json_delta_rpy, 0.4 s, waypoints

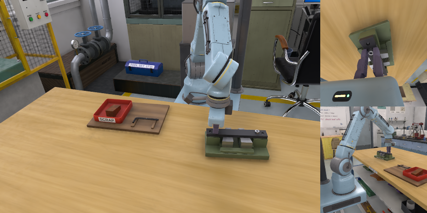R 531 159 79, -1 0 -100, -100 -10 1, 13. Camera 1150 225 549, -78 -32 -53, -34 94 -7

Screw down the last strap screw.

{"arm": {"position": {"x": 3.2, "y": 5.7, "z": -1.1}, "rotation": {"roll": -0.2, "pitch": -0.3, "yaw": -51.0}, "grip": 0.00}}
